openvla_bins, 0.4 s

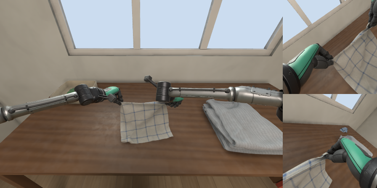R 142 45 622, -3 58 81, 76 -51 40, 0, tips 15 41 125, 21 51 126, 3 47 125, -13 47 122, -28 49 109. L -114 45 626, 26 62 74, -33 78 -54, 0, tips 14 -41 125, 22 -51 126, 4 -52 126, -13 -47 122, -28 -49 109. Base. Head 0 32. Camera 1368, 0 -81 -59

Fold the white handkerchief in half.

128 127 166 128 128 128 0 128 128 128 128 128 128 128 128 128 128 128 128 128 128 128 128 126 166 128 128 128 0 128 128 128 128 128 128 128 128 128 128 128 128 128 128 128 128 128 128 128 128
